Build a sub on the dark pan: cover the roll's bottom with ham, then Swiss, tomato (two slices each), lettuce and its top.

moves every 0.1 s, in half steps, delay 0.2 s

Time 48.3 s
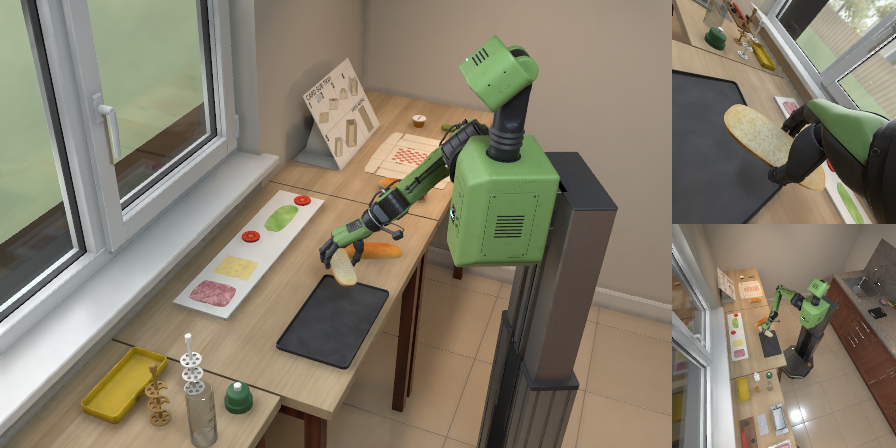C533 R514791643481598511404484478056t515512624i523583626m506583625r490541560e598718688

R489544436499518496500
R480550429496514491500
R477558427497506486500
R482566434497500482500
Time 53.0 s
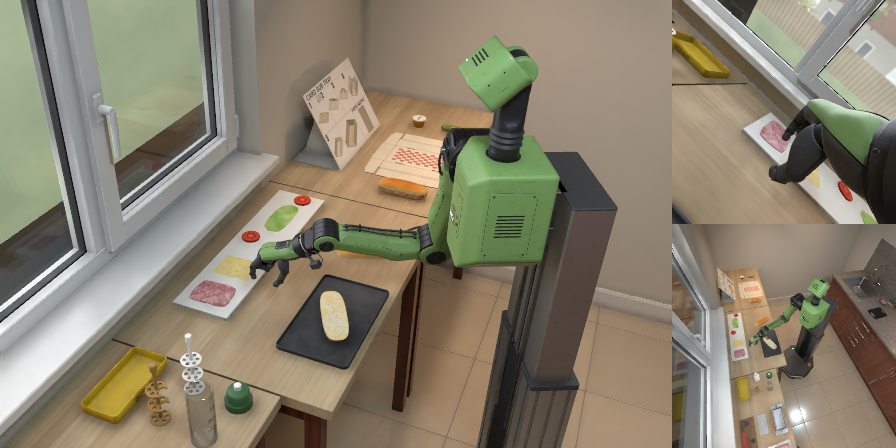C533 R460796633470595508406469513032t515513624i515577625m506544573r490540566e573767635

R392514532489516498500
R402520528491512499500
R414528526493508498500
R441536520495506498500
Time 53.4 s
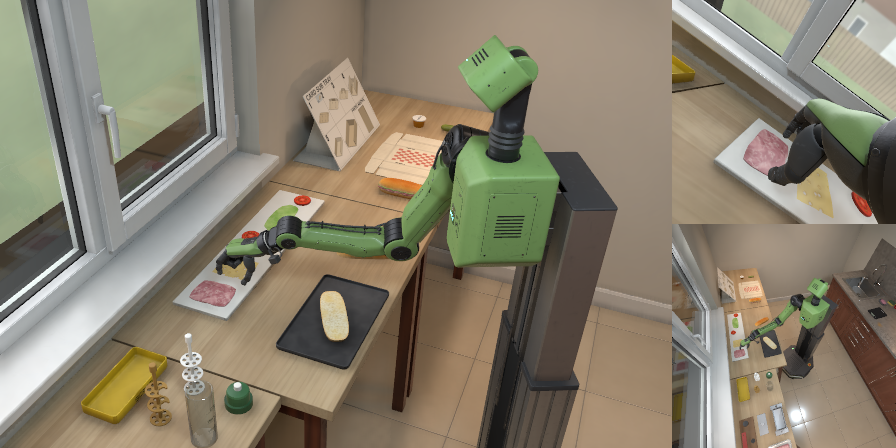C533 R437799639471596503408472527035t515512624i515581625m506544574r490540566e550762632

R466538513497504497500
R489528506
R497512503
hold
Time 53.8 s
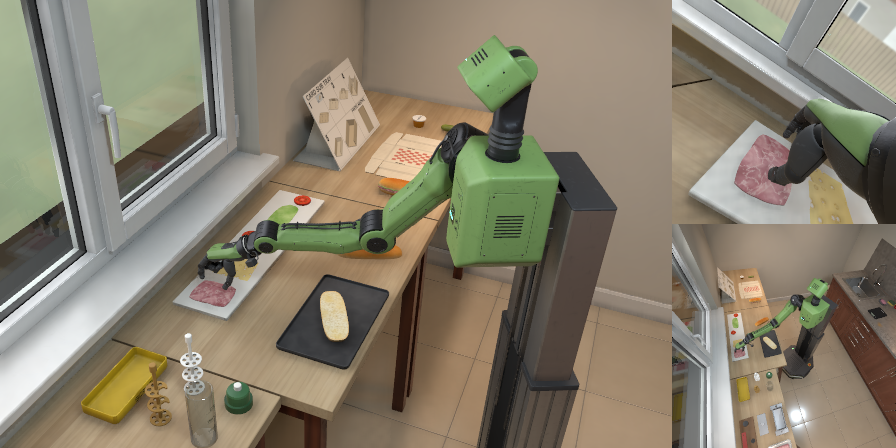C533 R427806642473596501408475531036t515512624i515581625m506544574r490540566e535755630

hold
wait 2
R502516499500500500500
R501532497
R501530497498500501500
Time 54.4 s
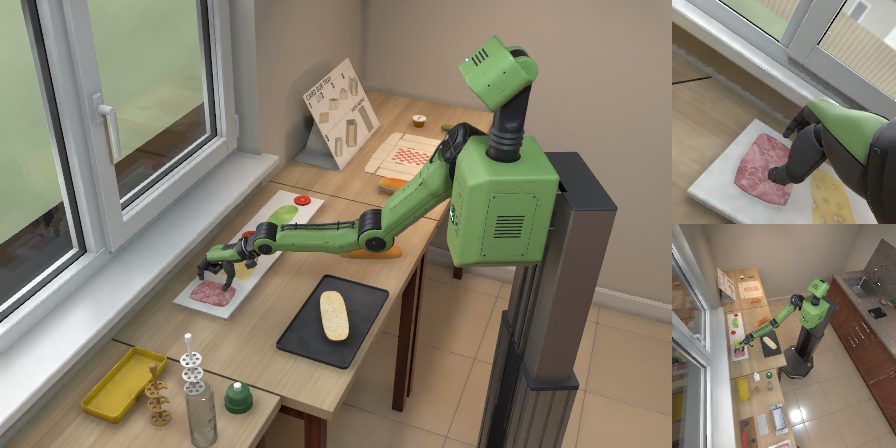C533 R426807642473596501408474531036t515512624i515581625m506544574r490540566e534754630

R499516498
R500506500
hold
hold
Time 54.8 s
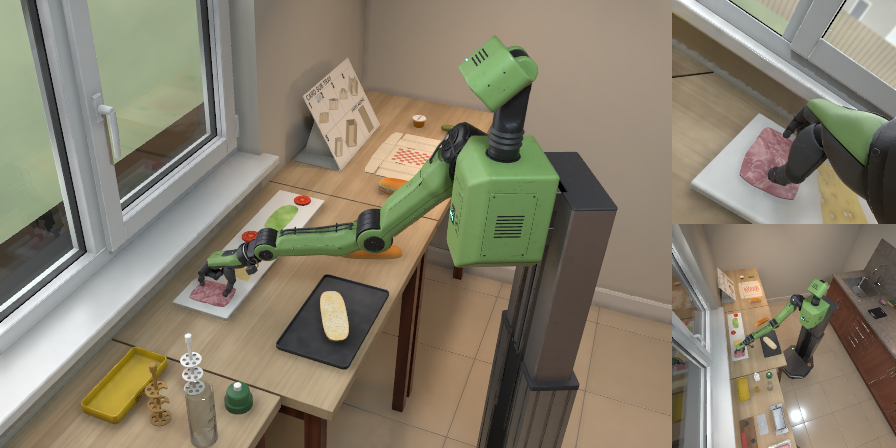C533 R426811642473596500409474531036t515512624i515581625m506544574r490540566e533754629

R511504496
R524504491
R532504488498500501500
R533504490
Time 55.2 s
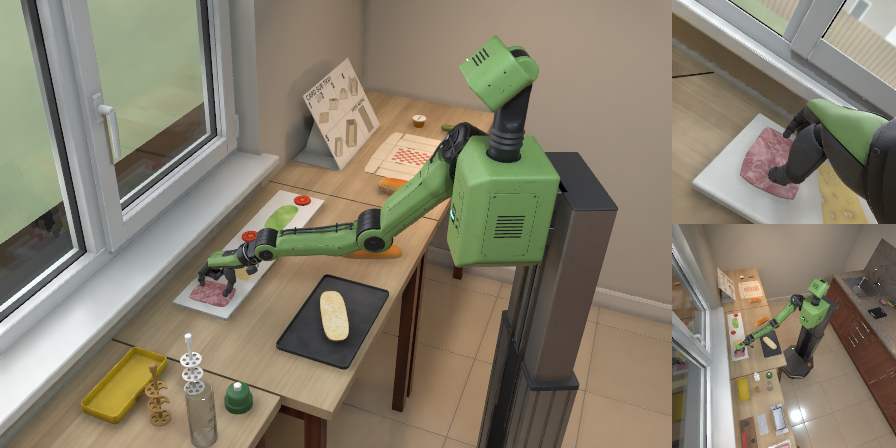C533 R427811642473596500409474531035t515512624i515581625m506544574r490540566e534754629

R532504488
R528502489500498500500
R521498492t500497500
R513494495500500500500
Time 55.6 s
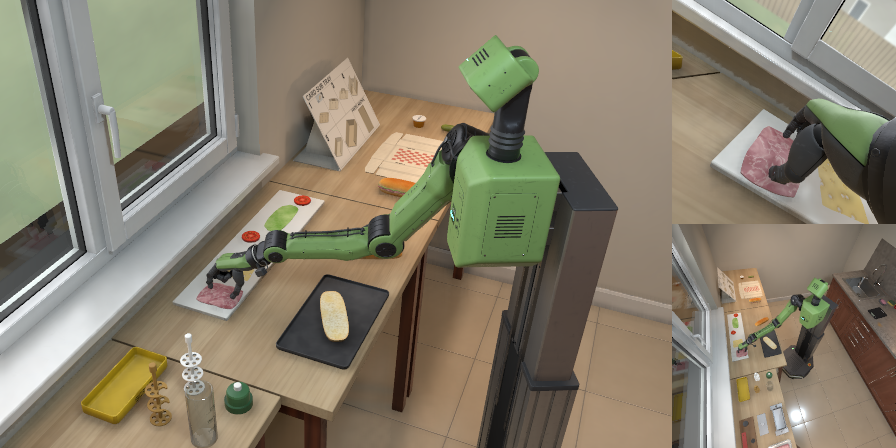C533 R433812640472596499409474531033t515514624i515581625m506544574r490540566e541759629

R521488492
R534486487498500501500
R546500485496500501500t500501500
R544516486
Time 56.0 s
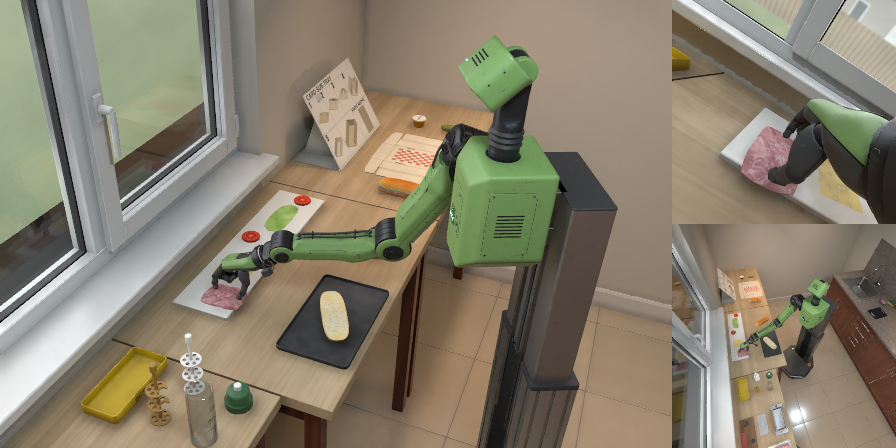C533 R437810638472596498408474530036t515512624i515581625m506544574r490540566e546761630

R526526490
R503526497498500501500
R484516502500500500500
R476506505
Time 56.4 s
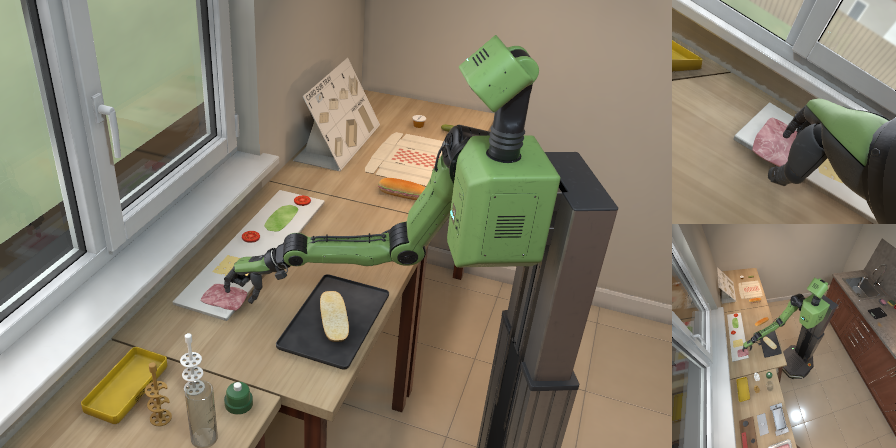C533 R445812636472596496408474531035t515512624i515581625m506544574r490540566e554765630

R482500504
hold
hold
hold
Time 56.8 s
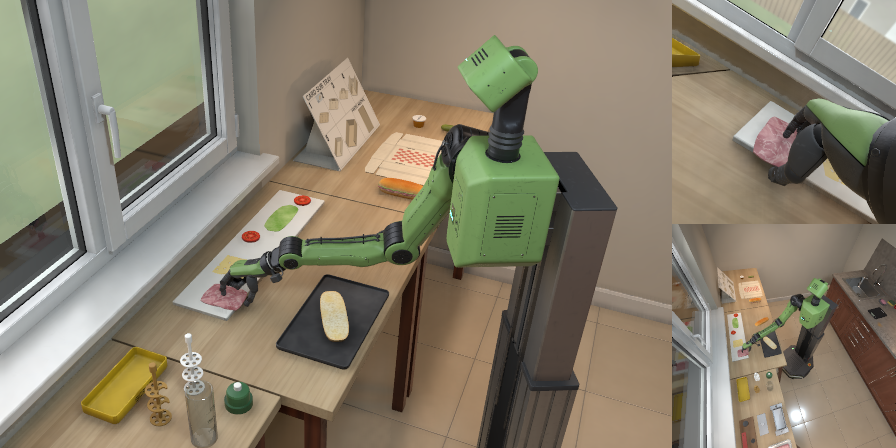C533 R442815636472596496408474531035t515512624i515581625m506544574r490540566e550763630

hold
Rt500504500i500496500
R502500499499500498500t500505500i500495500
R502500499500500496500i500495500
R502498499500500494500t500504500i500495500
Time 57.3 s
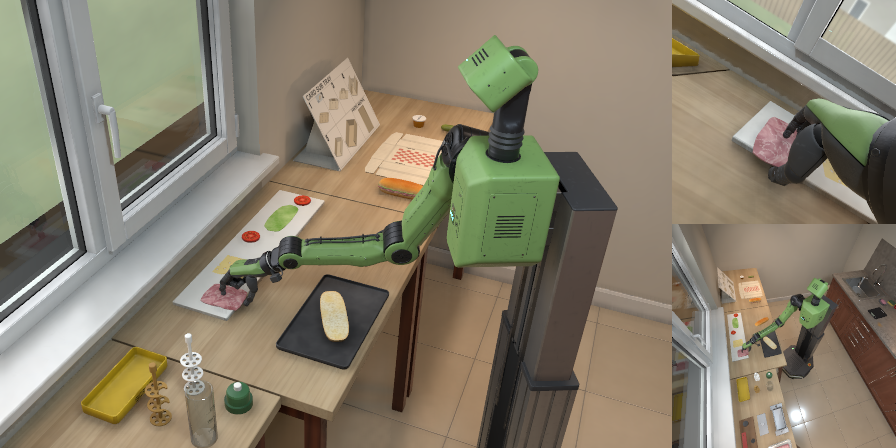C533 R442815636472596497408474531034t515513624i515580625m506544574r490540566e550763630

R499496498502500493500t500504500i500495500
R499496498502500493500i500496500
R499496498501500491500t500504500i500496500
R500498500501502491500t499504500i499496500
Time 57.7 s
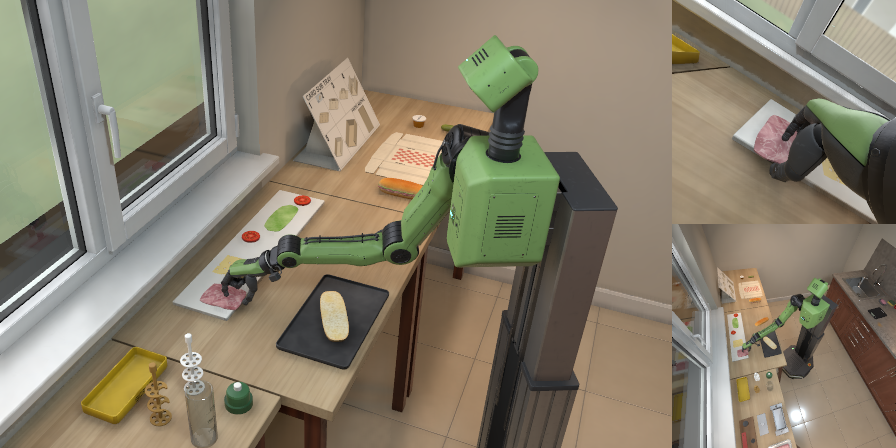C533 R442814636476597497408478531025t515518624i516574625m506544574r490540566e550763629

R500496500500502489500t499504500i499496500
R500498500501502487500t500504500i500495500
R497498499503500480500t500504500i500495500
R495502498503500473500t500504500i500495500
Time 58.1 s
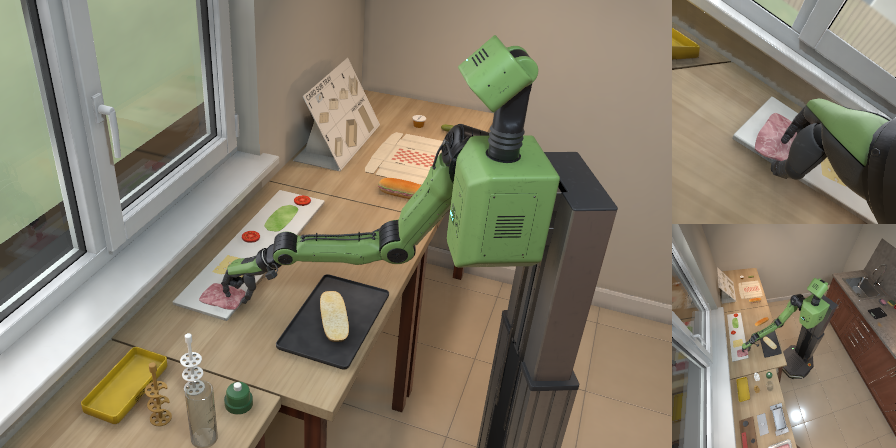C533 R442814636482598498407483532019t515523624i515569625m506544574r490540566e547762629

R495502498501500474500t500504500i500494500
R499502498500500478500t500504500i501494500
R504504499500500489500t500504500i501493500
R506504500500500500500t500504500i501493499
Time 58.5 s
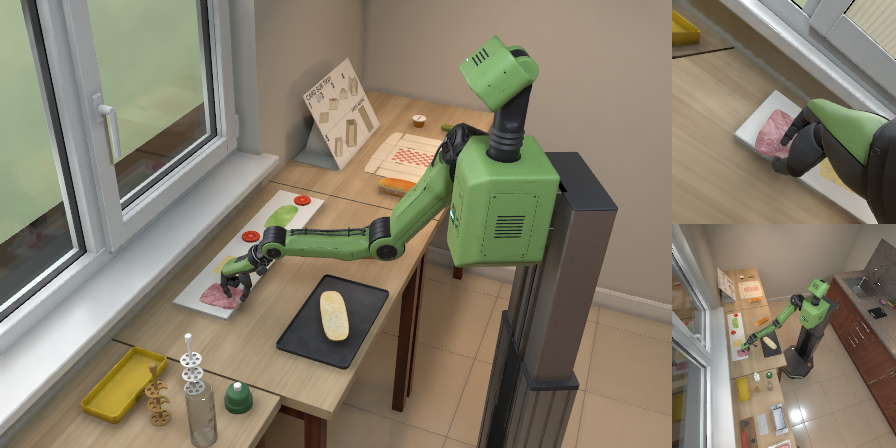C533 R442813636497600499405498532012t515527624i515565626m506544574r490540566e540758627

R508504499498500518500t500504500i501492499
R511502500498500529500t500505500i501493500
R508498499497500527500t500505500
R504492500498500518500t500505500i501493499
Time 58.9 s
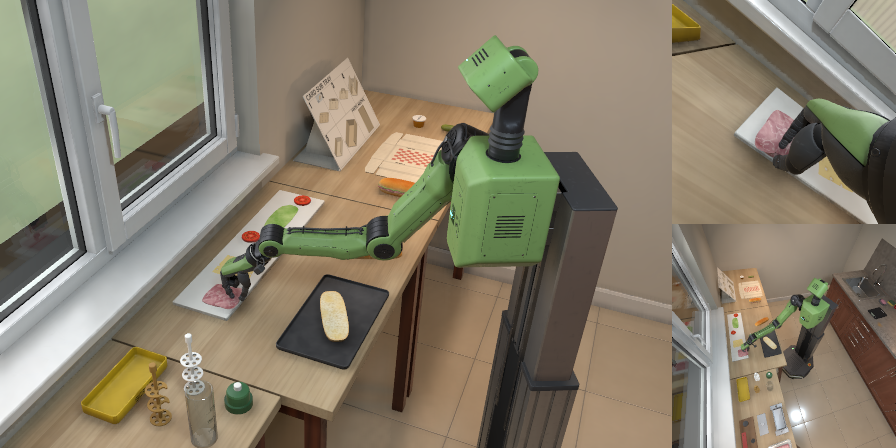C533 R442813636497600499405497532004t515532624i516558626m506544574r490540566e541759628

R498482501499498515500t500505500i501492498
R494474502500498517500t500505500
R493462503500498517500t500506499
R491450505500500517500t500504499i500497499
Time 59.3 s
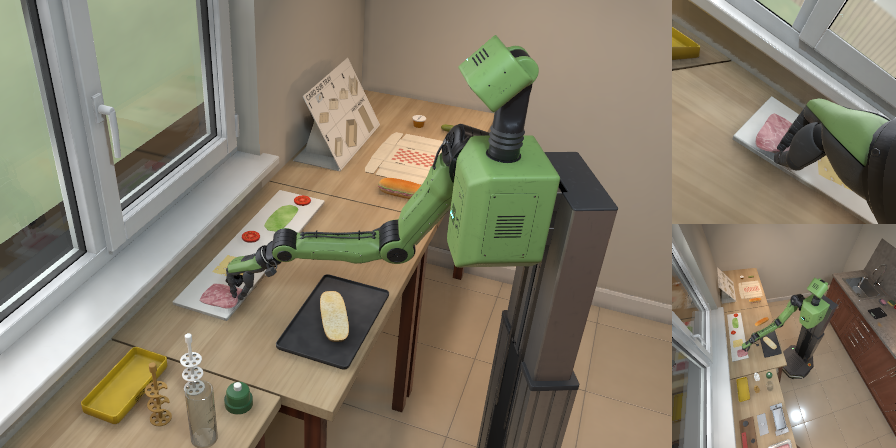C533 R443811636482598498407484531000t515536625i517553626m506544574r490540566e548762629

R491442504502500516500t500507498i501493498m500500498r500500498
R494444502501498515500m500500497r500500497
R496450501502498512500m500500497r500500497
R500460500501500508500m500500497r500500497
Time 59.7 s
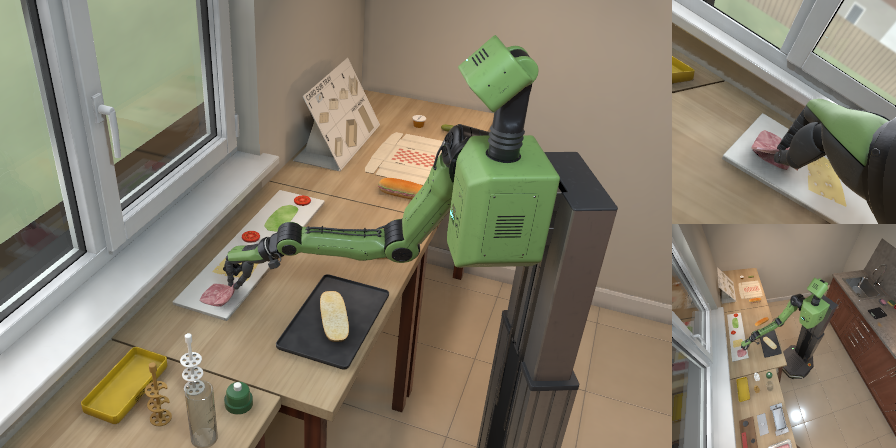C533 R441802637470595499409472531000t515537625i516552626m506544574r490540566e551763632

R500476500500500504500m500500497r500501498
Rr500501498
R500500500
hold
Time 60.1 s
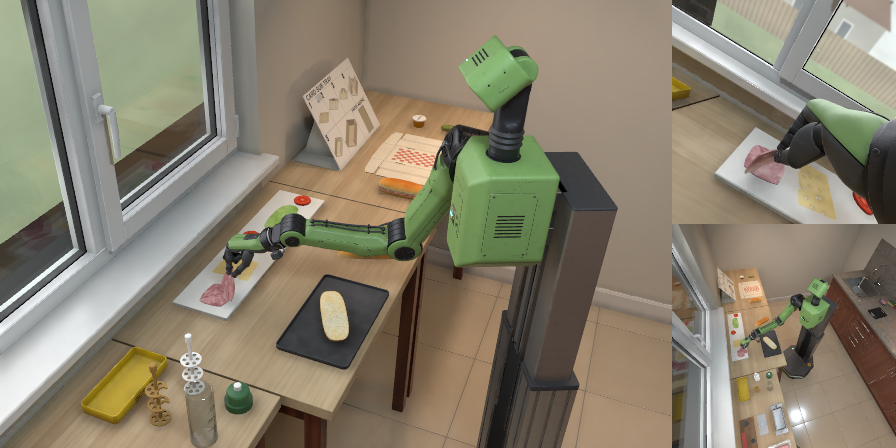C533 R440794637465594499411466530000t515537625i517552626m506544570r490540562e553763634

hold
hold
R522500496501498502500
R548500493503496501500
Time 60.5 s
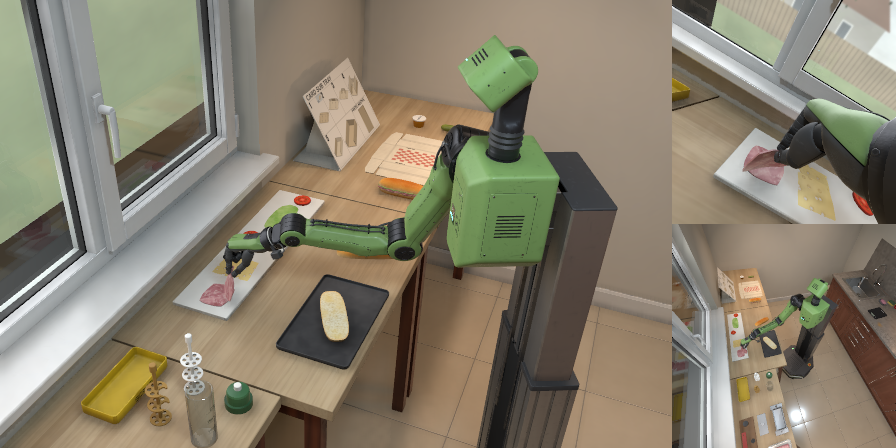C533 R440793637464593499411466530000t515537625i517552626m506544569r490541561e553763634

R576500491506492500500
R589496488511490500500
R599498486513486500500
R603500483515482499500
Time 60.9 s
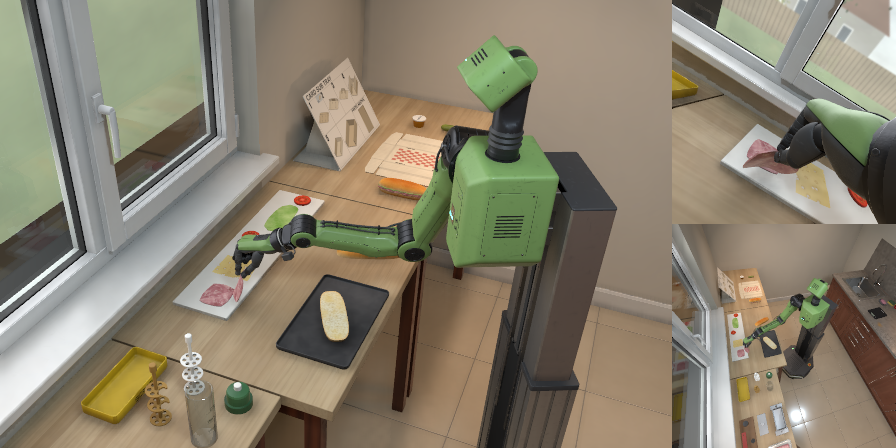C533 R449793636464593500410465527000t515537625i517552626m506544569r490541561e561765636

R605500484517480500500
R605500484517478500500
R607500488516478498500
R607502490516476498500
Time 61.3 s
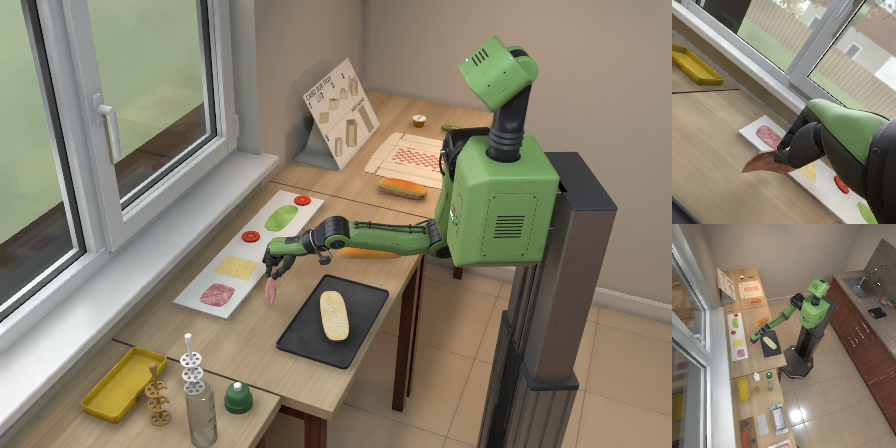C533 R469793634463593506408463512000t515537625i517552626m506544569r490541561e582766642

R605504495512476498500
R597508498507478495500
R573520500497484499500
R546532504488490502500
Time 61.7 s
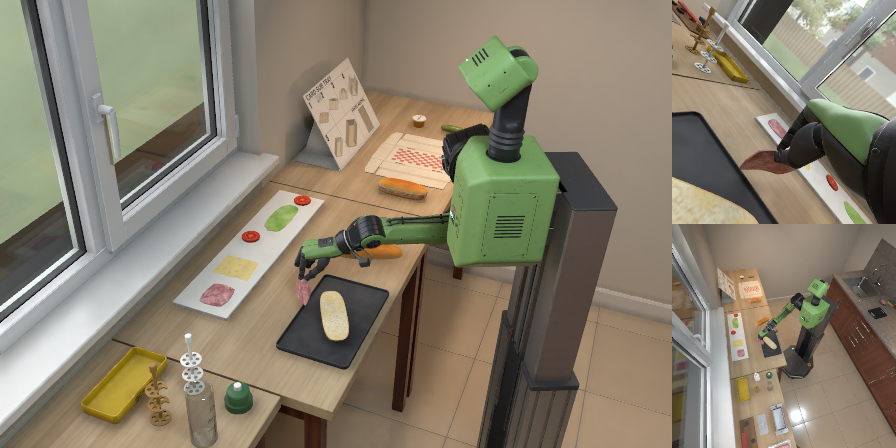C533 R491793632463592510407463492000t515537625i517552626m506544569r490541561e602759652

R530536506484492504500
R524534506483492506500
R524532506481492507500
R528532507481494507500
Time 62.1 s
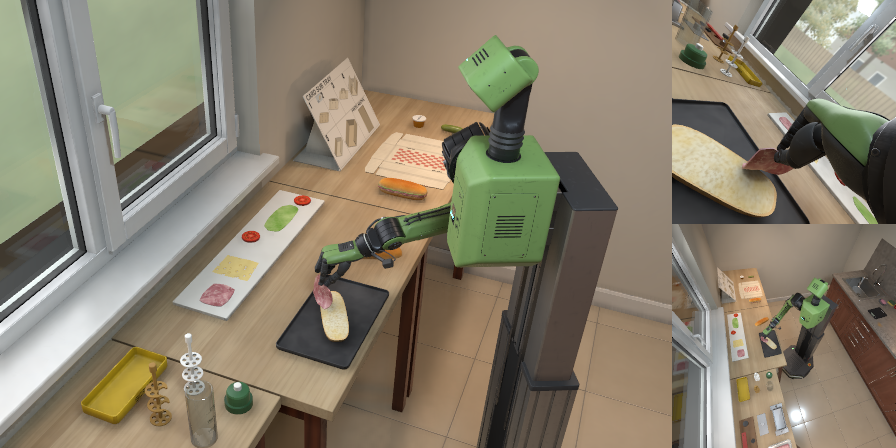C533 R502798632461592501409462486000t515537625i517552626m506544569r490541561e611750660

R530534506484494508500
R532536505486494509500
R532530505488494507500
R533522507488494507500
